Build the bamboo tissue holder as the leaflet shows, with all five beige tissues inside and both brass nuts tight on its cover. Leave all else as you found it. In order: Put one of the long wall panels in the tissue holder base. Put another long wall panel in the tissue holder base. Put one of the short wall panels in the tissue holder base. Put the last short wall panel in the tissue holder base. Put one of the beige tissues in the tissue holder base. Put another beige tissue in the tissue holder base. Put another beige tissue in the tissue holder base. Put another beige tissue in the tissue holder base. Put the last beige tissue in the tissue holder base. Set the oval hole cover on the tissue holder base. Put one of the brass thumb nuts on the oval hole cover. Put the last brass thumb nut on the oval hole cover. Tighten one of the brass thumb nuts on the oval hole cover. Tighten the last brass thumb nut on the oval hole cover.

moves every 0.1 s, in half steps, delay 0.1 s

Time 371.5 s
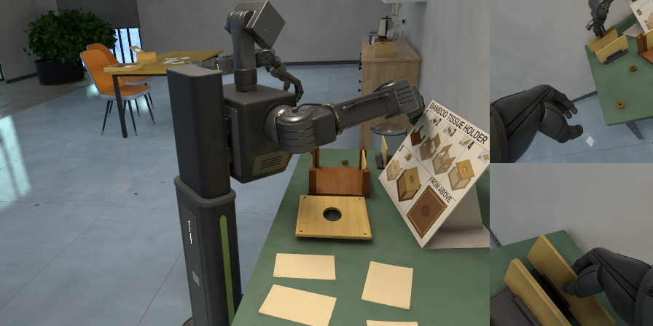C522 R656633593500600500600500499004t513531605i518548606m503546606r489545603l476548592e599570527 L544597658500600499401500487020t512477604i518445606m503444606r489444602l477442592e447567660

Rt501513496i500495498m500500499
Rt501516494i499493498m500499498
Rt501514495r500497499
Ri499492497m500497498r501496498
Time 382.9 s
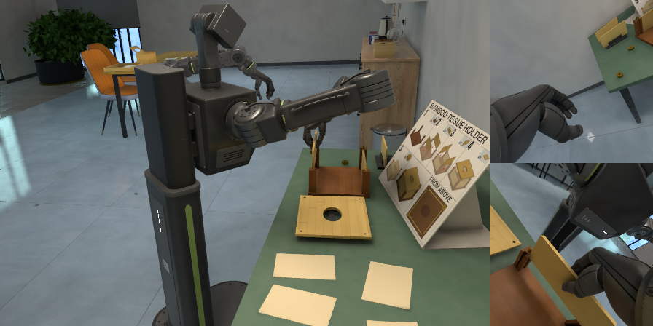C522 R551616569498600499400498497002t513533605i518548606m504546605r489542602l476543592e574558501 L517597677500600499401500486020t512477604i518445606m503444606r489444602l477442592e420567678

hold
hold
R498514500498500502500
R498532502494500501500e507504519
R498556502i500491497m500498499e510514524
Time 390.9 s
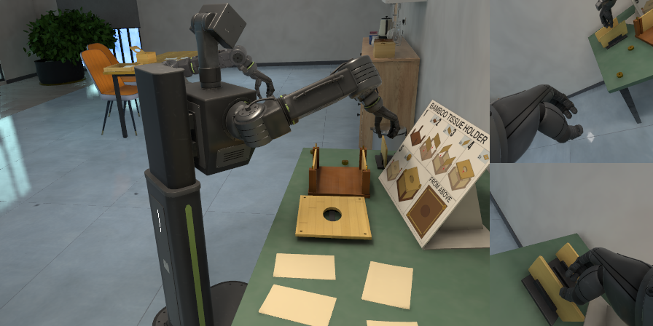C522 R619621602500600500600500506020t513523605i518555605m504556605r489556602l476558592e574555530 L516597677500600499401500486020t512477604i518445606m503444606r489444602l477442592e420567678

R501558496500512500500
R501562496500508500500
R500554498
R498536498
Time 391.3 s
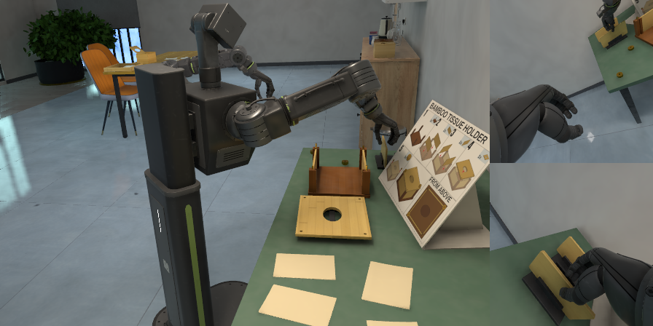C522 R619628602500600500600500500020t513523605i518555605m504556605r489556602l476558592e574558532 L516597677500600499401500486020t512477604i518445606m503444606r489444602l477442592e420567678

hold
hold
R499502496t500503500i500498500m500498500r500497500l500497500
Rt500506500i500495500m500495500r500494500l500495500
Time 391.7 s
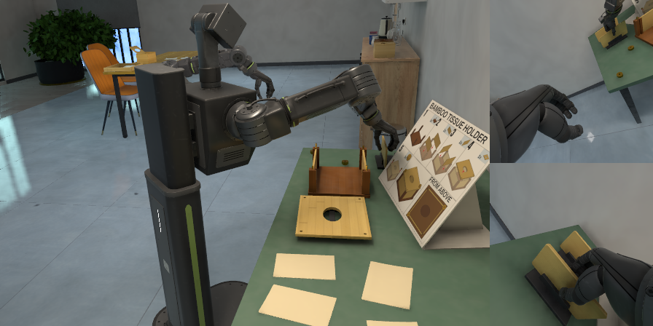C522 R619633602500600500600500499020t513523605i518555605m504556605r489556602l476558592e575561533 L516597677500600499401500486020t512477604i518445606m503444606r489444602l477442592e420567678

Rl500494500
Rt500505500i500495500m500495500r500494500l501494500
Rt500505500i500495500m500495500r500494500l501494500
Rt500505500i500495500m500495500r500494500l500494500
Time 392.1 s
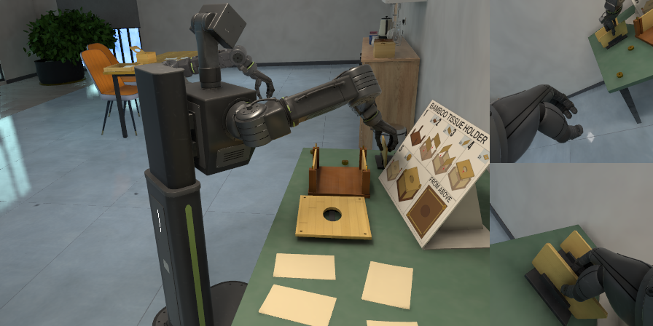C522 R619633601500600500600500499008t513529605i518550605m504550605r489549602l477551592e575561533 L516597677500600499401500486020t512477604i518445606m503444606r489444602l477442592e420567678

Rt500505500i500495500m500495500r500494500l500494500
Rt500500499i500500499m500495500
Rt500503499i500497499m500500499r500497500l500496500
Rt500509497i500495498m500500499
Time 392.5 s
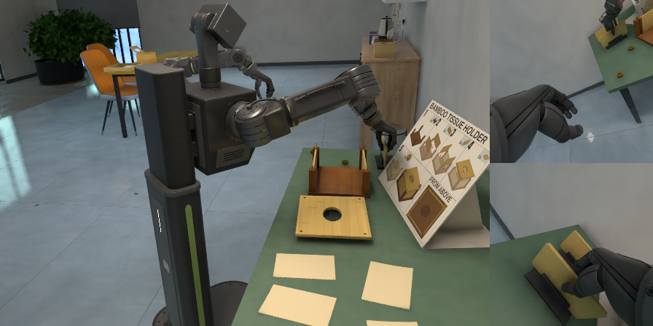C522 R619633601500600500600500499003t513531605i518548606m504545606r489543603l477545592e575561533 L516597677500600499401500486020t512477604i518445606m503444606r489444602l477442592e420567678

Rt501514496i499493498m500500499
Rt501515495i499492498m500497499r501497499
Ri499492497
hold
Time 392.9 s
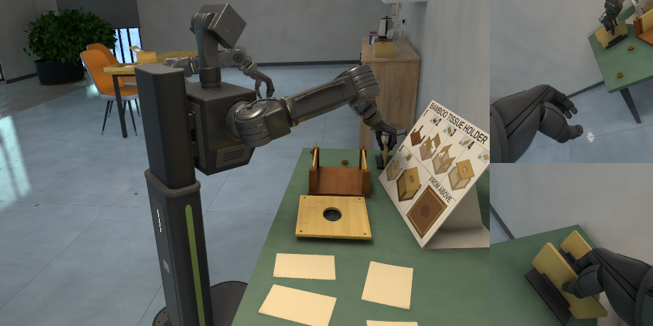C522 R619633601500600500600500499002t513533605i518548606m503546605r489542603l476542592e575561533 L516597677500600499401500486020t512477604i518445606m503444606r489444602l477442592e420567678

hold
R500476498t500513495
R498450498
R498410498
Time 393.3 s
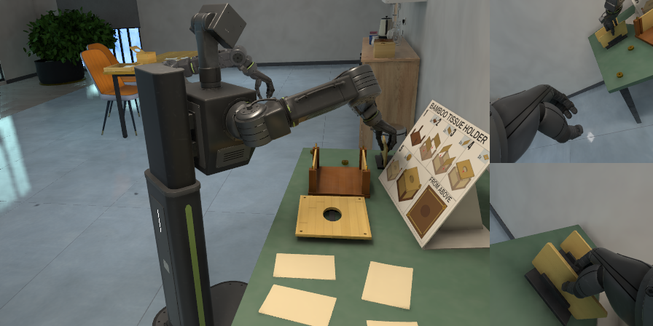C522 R619633601500600500600500499001t513532605i517547606m503545605r489542603l476542592e575561533 L517597677500600499401500486020t512477604i518445606m503444606r489444602l477442592e420567678

R496384497
R487380496500492500500e486446477
R477396492498480500500e486448467
R466422488498468500500
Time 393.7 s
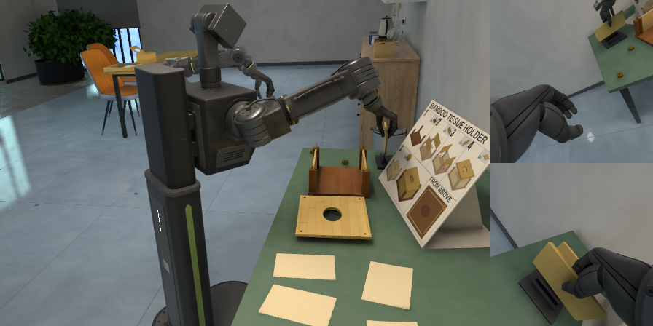C522 R618616601500600500600500501001t513532605i517548606m503545605r489541603l476542592e573552529 L516597677500600499401500486020t512477604i518445606m503444606r489444602l477442592e420567678

R460446485498458500500
R454462484498452500500
R450470485498448500500
R448476485498448500500
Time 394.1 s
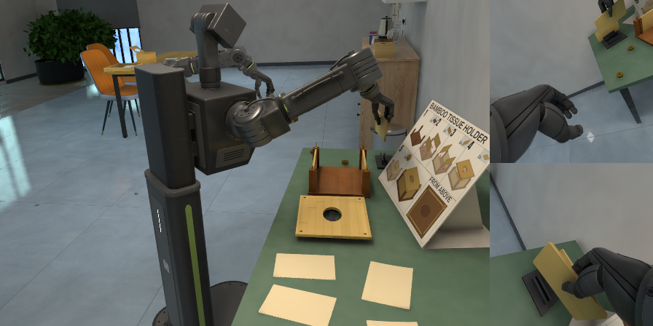C522 R613607600501600499598499520001t513532605i517548606m503545605r489541603l476542592e572548522 L516597677500600499401500486020t512477604i518445606m503444606r489444602l477442592e420567678

R446482484498448500500e496494444
R446486484498448500500e495496446
R448490485498448500500e495500448
R448494483498448500500e497506449
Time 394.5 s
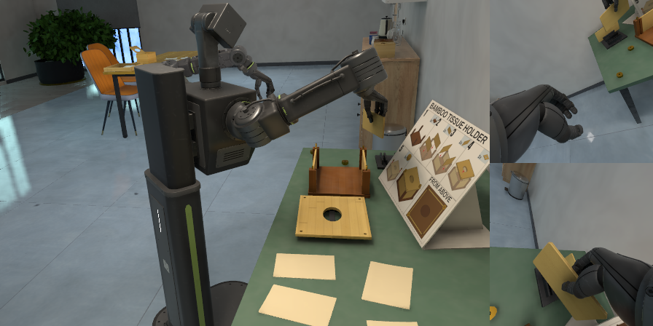C522 R605604598502600498589499546001t513532605i517548606m503545605r490541603l476542592e572547513 L516597677500600499401500486020t512477604i518445606m503444606r489444602l477442592e420567678

R448498483498448500500e497510451
R448498483498448500500e498512453
R448500485498448500500e497514457
R448500485498448500500e499518459
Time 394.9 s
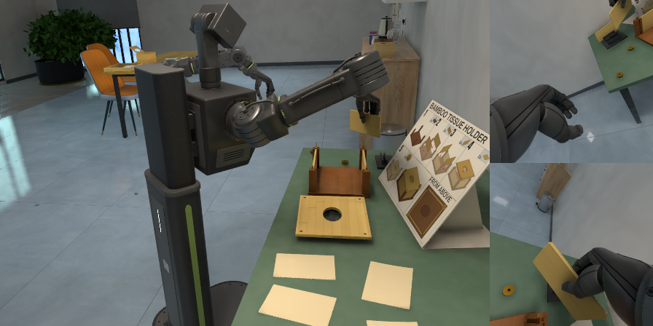C522 R597604595504600498572499569001t513532605i517548606m503545605r490541603l476542592e571548505 L517597677500600499401500486020t512477604i518445606m503444606r489444602l477442592e420567678

R448502485498448500500e497514461
R448502483498448500500
R446500482498446500500
R448500483498446500500
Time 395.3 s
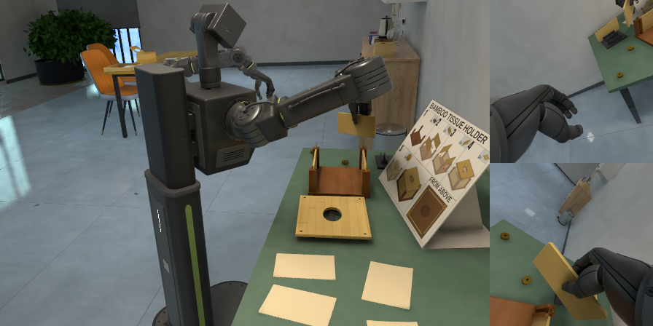C522 R589604593505600498550499586001t513532605i517548606m503545605r490541603l476542592e571550499 L517597677500600499401500486020t512477604i518445606m503444606r489444602l477442592e420567678

R448500485498448500500t499512496r500497498
R448502485498448500500
R450504485498450500500
R456514486500456500500
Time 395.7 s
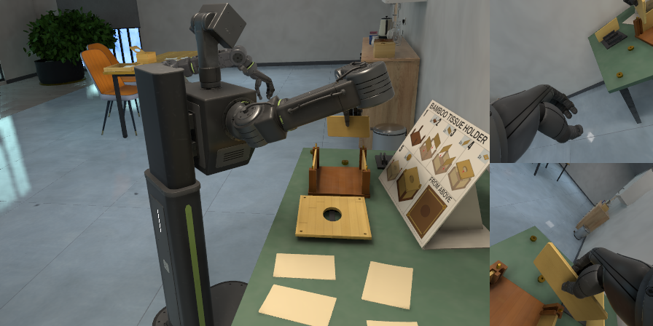C522 R581604591507600498524500597002t513532605i517548606m503545605r489541602l476542592e570553494 L517597677500600499401500486020t512477604i518445606m503444606r489444602l477442592e420567678

R464528487500464502500
R477534492
R487536496e504510501
R494526497500496500500
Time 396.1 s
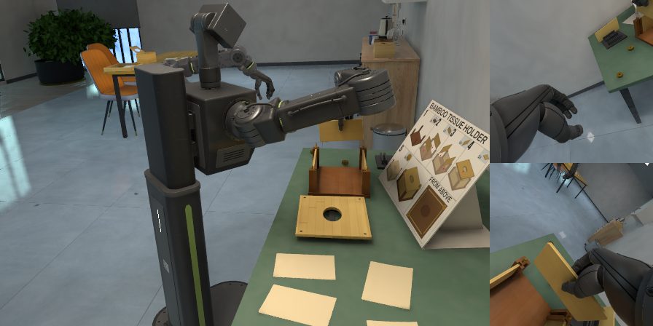C522 R575608589507600499503501600002t513532605i517548606m503545605r489541602l476542592e571557492 L516597677500600499401500486020t512477604i518445606m503444606r489444602l477442592e420567678

R496514497
hold
hold
hold
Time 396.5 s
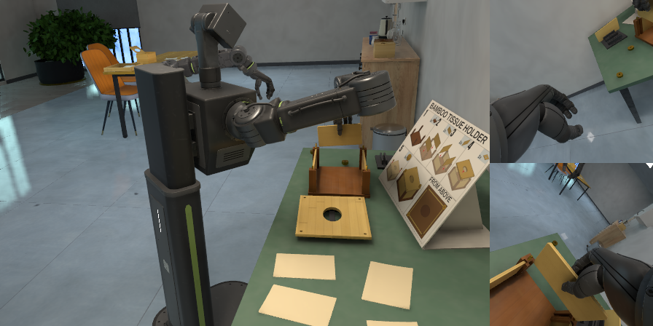C522 R575611589507600499501501600002t513532605i517548606m503545605r489541602l476542592e571557492 L517597677500600499401500486020t512477604i518445606m503444606r489444602l477442592e420567678

R500500498500496502500m500497498r501499499
R501504496501490506500
R501506496503486507500
hold
R498506498
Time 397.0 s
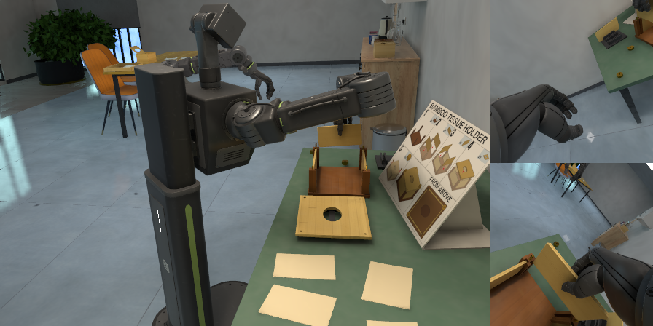C522 R575611589505600500497501600002t513532605i517548606m503545604r490541602l476542592e571558492 L516597677500600499401500486020t512477604i518445606m503444606r489444602l477442592e420567678

R498508498
R496510497
R496510499
R496510499500500502500
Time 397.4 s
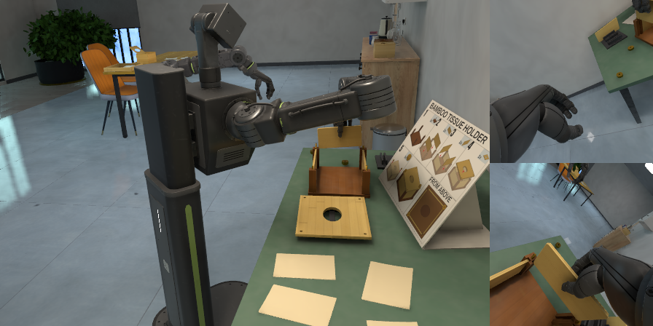C522 R575613589503600501495500600002t513532605i517548606m503545604r490541602l476542592e572560491 L517597677500600499401500486020t512477604i518445606m503444606r489444602l477442592e420567678

R496510499502500502500
R498512498501500504500
R501512496503500507500
R503510496503500507500
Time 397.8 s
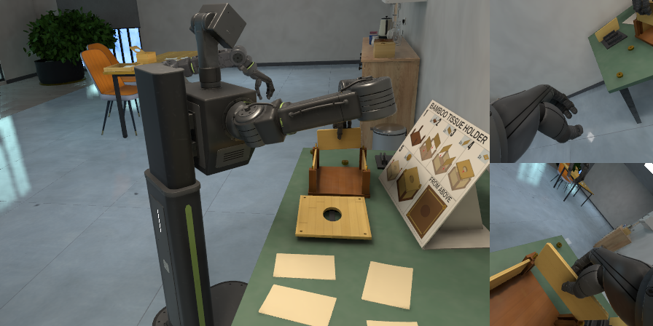C522 R574615589502600501495499600002t513532605i517548606m503545604r490541602l476542592e572561491 L517597677500600499401500486020t512477604i518445606m503444606r489444602l477442592e420567678

hold
Rr500499500
R498500498500500502500
hold
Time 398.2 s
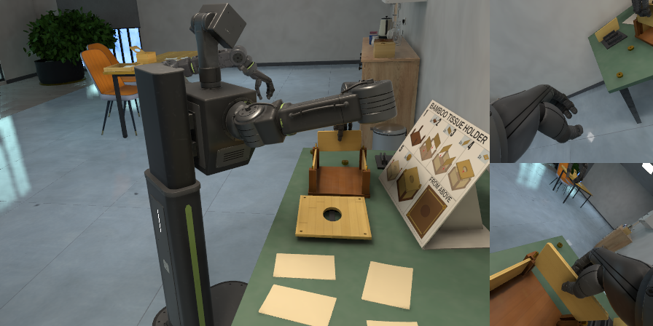C522 R575616589499600502495498600001t513532605i517548606m503545604r489541602l476542592e572562491 L517597677500600499401500486020t512477604i518445606m503444606r489444602l477442592e420567678

hold
hold
R500514500500500502500
R502530498499500504500
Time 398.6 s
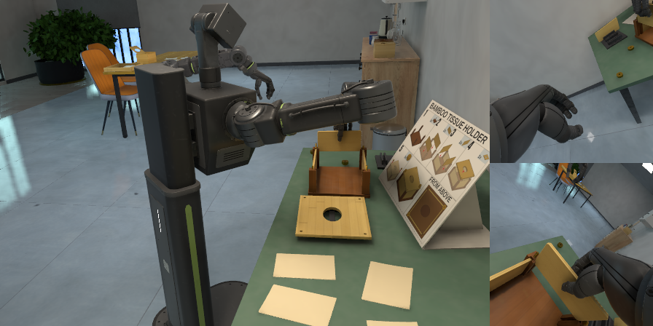C522 R575616589499600502495498600001t513532605i517548606m503545604r489541602l476542592e572562491 L517597677500600499401500486020t512477604i518445606m503444606r489444602l477442592e420567678

R502556498
R502572498499500504500
R500574498e510524514
R498564498
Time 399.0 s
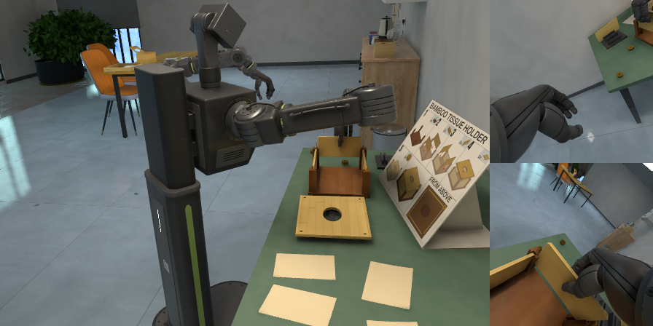C522 R575623589497600501495499600001t513532605i517548606m503545604r489541602l476542592e573565492 L517597677500600499401500486020t512477604i518445606m503444606r489444602l477442592e420567678

R498544498
R498528498t499510496i500494498m500498499
R498514498t499503499i500498500m500499500r500499500
Rt500499500i500501500m500501500r500501500l500501500
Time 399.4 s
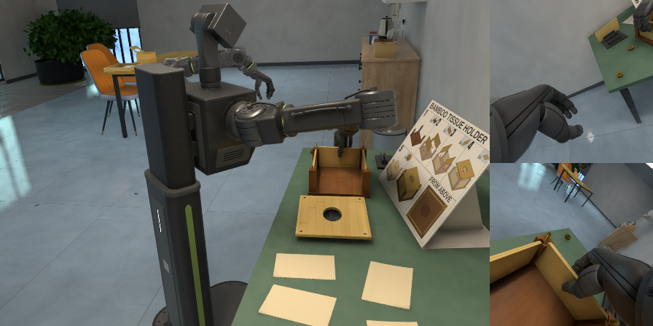C522 R575631589496600501495499600002t513532605i517548606m503545604r489541602l476542592e574568494 L517597677500600499401500486020t512477604i518445606m503444606r489444602l477442592e420567678

R498502498t500499500i500501500m500501500r500502500l500502500
Rt500498500i500502500m500502500r500503500l500503500
Rt500498500i500502500m500503500r500503500l500503500
Rt500494500i500505499m500506500r500507500l499506500
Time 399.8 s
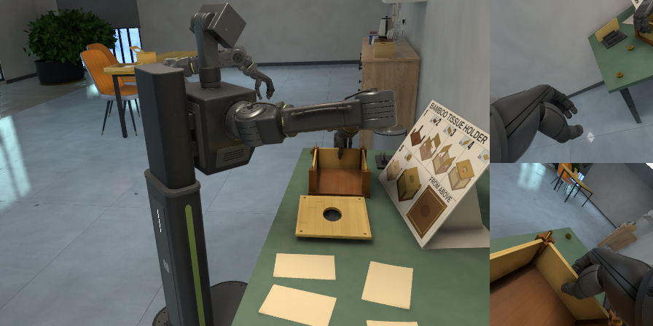C522 R575632589496600501495499600005t513530605i518550606m503546605r489543602l476544592e574568494 L516597677500600499401500486020t512477604i518445606m503444606r489444602l477442592e420567678

Ri500504499r500507499l500510500
Rt500497500i500502500m500504501r500508500
Rl501506500
hold
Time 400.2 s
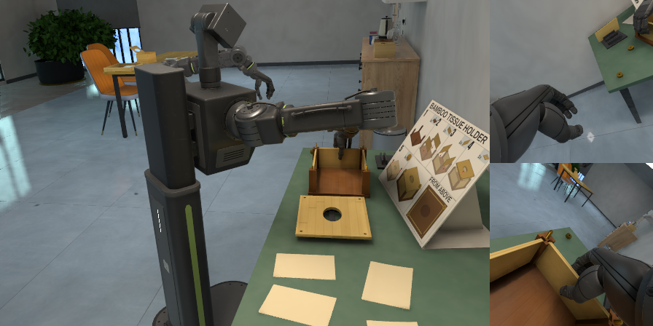C522 R575632589496600501495499600015t513525605i518554605m503552605r489552602l476554592e574568494 L517597677500600499401500486020t512477604i518445606m503444606r489444602l477442592e420567678

hold
R498476498t500498500i500502500m500503500r500503500l500503500
R500452500500502500500
R510426502500508500500
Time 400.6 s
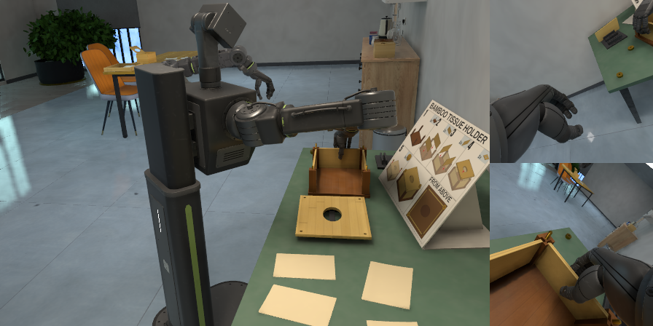C522 R575631588496600501495499600017t513524605i518554606m503554605r489555602l477556592e574568494 L517597677500600499401500486020t512477604i518445606m503444606r489444602l477442592e420567678

R523414506500516500500
R541428511500528500500e494462509
R554448518500538500500
R563468521500546498500
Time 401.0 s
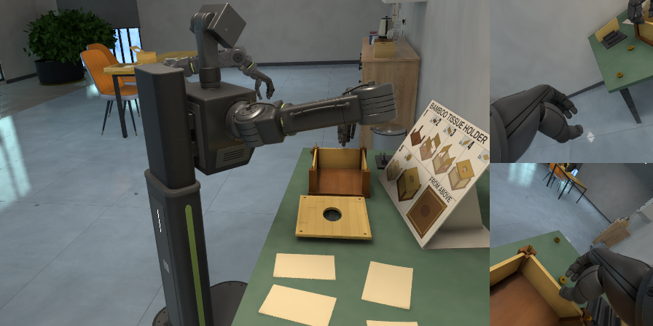C522 R579620590496600501505499600020t513523605i518555606m503555605r489556602l477558592e573564493 L516597677500600499401500486020t512477604i518445606m503444606r489444602l477442592e420567678

R569476522500552498500
R573482521500554498500
R575484521498554498500
R574486519498554498500
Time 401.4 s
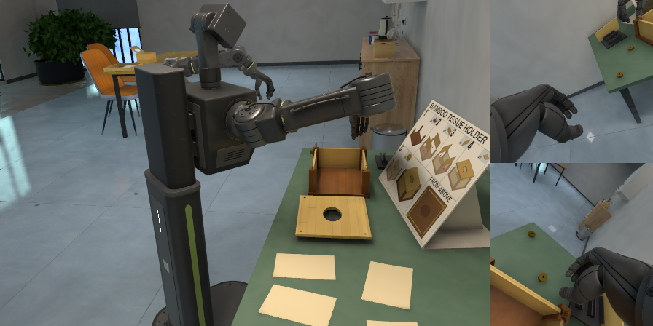C522 R590616594496600502531499595020t513523605i518555606m503556605r489556602l477558592e573559497 L517597677500600499401500486020t512477604i518445606m503444606r489444602l477442592e420567678

R574488519498554498500e504476547
R574488515500554498500e503478549
R577490514500554498500
R576494509500552498500
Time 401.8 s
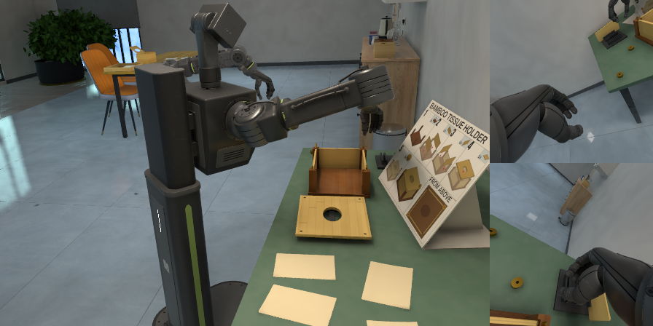C522 R602614597497600502557500582020t513523605i518555606m503556605r489556602l477558592e574556503 L517597677500600499401500486020t512477604i518445606m503444606r489444602l477442592e420567678

R576496507498554498500
R577498503498554498500
R577500499498554498500
R578502498498554498500e502498555
